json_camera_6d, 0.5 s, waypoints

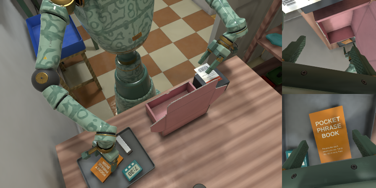R -160 297 845, -14 72 68, -76 -52 39, 94. L 306 -133 918, -53 73 44, 7 55 -83, 94. Base. Camera 930, -9 -52 -85
{"right": {"position": [-0.160, 0.297, 0.845], "rotation": [-0.634, 0.457, -0.624, -0.760, -0.519, 0.392], "gripper": 0.094}, "left": {"position": [0.306, -0.133, 0.918], "rotation": [0.846, 0.405, 0.346, 0.074, 0.554, -0.829], "gripper": 0.094}, "base": [0.000, 0.000, 0.000]}

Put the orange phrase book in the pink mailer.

{"right": {"position": [-0.155, 0.322, 0.888], "rotation": [-0.634, 0.457, -0.624, -0.760, -0.519, 0.392], "gripper": 0.094}, "left": {"position": [0.316, -0.136, 0.914], "rotation": [0.774, 0.609, -0.171, -0.402, 0.265, -0.877], "gripper": 0.094}, "base": [0.000, 0.000, 0.000]}
